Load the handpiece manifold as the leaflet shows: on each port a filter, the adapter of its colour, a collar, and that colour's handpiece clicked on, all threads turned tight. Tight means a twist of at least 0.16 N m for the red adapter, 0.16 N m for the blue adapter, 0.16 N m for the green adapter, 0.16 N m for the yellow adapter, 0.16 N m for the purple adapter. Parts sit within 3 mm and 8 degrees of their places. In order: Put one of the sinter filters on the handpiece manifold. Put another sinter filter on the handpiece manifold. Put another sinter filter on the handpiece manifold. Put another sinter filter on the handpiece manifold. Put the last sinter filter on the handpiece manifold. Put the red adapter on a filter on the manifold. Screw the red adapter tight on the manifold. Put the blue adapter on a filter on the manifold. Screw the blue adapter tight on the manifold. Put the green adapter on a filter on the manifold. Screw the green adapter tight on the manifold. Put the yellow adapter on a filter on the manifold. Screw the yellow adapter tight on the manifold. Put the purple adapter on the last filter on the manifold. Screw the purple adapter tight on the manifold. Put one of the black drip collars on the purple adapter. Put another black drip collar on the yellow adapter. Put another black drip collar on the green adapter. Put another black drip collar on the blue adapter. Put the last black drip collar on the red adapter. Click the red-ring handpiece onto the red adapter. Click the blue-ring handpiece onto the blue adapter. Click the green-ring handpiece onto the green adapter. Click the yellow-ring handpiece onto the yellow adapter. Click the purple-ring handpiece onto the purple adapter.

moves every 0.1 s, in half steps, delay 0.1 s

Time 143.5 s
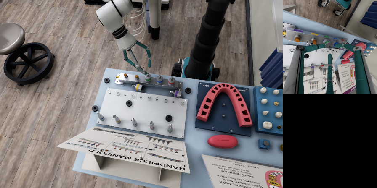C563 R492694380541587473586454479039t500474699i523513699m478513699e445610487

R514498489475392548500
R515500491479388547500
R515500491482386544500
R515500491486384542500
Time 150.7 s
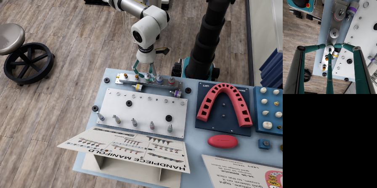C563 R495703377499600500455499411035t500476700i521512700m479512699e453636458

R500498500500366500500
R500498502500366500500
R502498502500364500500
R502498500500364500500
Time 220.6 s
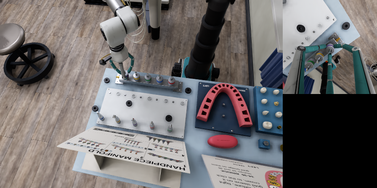C563 R466704382500600500487500599031t500478699i519511700m480511699e448626472

Rt500504500i499500499m499500500
Rt500500501i500500499
Rt500505499i490494497m509495498
Rt500511496i482489494m517491495
Rt500514495i479488493m519490494
R502496502500508502500t500510496i483491494m514492495
R502496502500546502500i483492494m515492495
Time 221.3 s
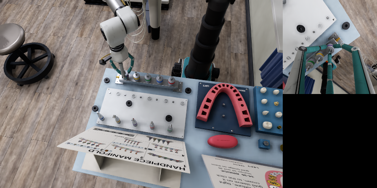C563 R466705382500600500487500599026t500482699i517509700m482510699e448626472

R502496502500590500500
R502496502498620500500i483493494
R502496502498632500500e512524508
R502496502500634500500
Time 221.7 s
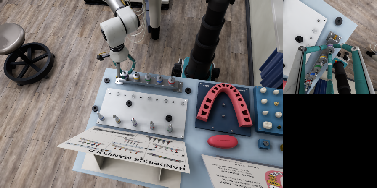C563 R466705382500600500530500595026t500482698i518509700m482510699e448628472

R502496502500634500500
R502496502500634500500t500511497i480492493m516490494
R502496502500634500500t500510497m515490494e518538507
R502496502500636500500t500511497i478492493m517489494
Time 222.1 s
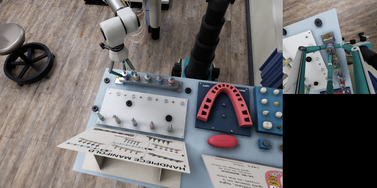C563 R466705382500600500590500543026t500482698i518509700m482511699e451633473

R502496502500636500500t500513496i476490491m518488493
R502496502500636502500t500514496i475490491m520487493
R502496502500634502500e517526503
R502496502500634502500e515522503
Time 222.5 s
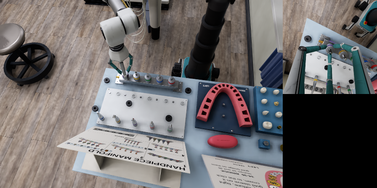C563 R466705382501600500593500463026t500482699i518509700m482510699e455640473

R502496502498634500500e503504504
R502498502500636500500e503504504
R502496502500636500500e496496503
R502496500500636500500e496494501
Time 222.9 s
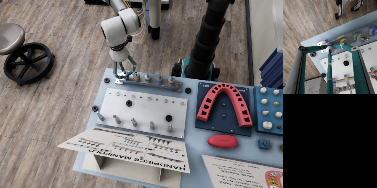C563 R466705383500600500536500407025t500482699i517509700m482510699e457643473

R502496500500634500500e498498502
R502496502500634500500e496494503
R502498502500634500500e504504501
R502498502500634500500e498498502
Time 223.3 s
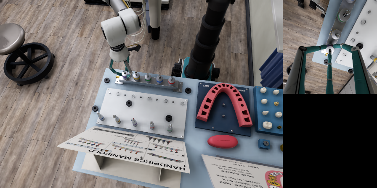C563 R467705382500600500456500410025t500482699i517509700m482509699e457643473

R502498502500636500500e502504502
R502496502500636500500t500511496i478493492m517490493e498498500
R502496500500636500500t500513496i476492491m519489492e498496500
R502496502500634500500t500514496i475491491m520488492e500500500
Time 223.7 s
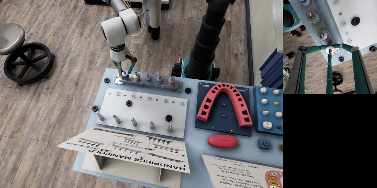C563 R467705382500600500404500472025t500482699i517509699m482509699e457644473

R502496502500634500500
R502498502500634500500t500509498i482493494m514492495
R502498502500628500500t500507498i487494495m511494496
R502496502500596500500t500502499i495498499m504498499e530538496
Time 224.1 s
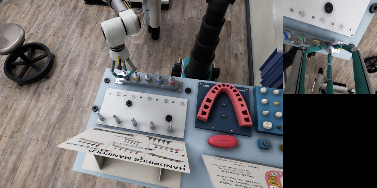C563 R466705382500600500414500551026t500482699i517510699m482509699e459647472

R502496502500558500500t500500499i500501500m499500500
R502492502500512502500t500499500i500501500m499500500
R504490501500474502500t500499500i501501500m498500500
R504486501500430502500t500498500i501501500m498501500
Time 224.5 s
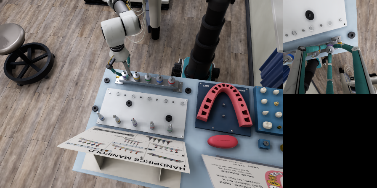C563 R466705382500600500443500582029t500480699i518511700m481510699e463652472

R504486501500394500500t500498500i502501500m498501500
R502488502500372500500m499500500
R503492504500364500500t500499500m500501500
R503496504500362500500t500499501
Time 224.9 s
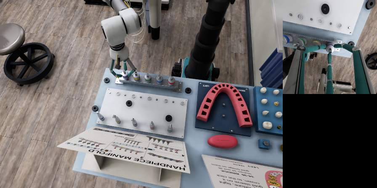C563 R467703382500600500413500550033t500478699i520512700m478511699e458645472

R503496504500362500500
R502498502500362498500t500499500
R500498502500362500500
R500496502500362500500
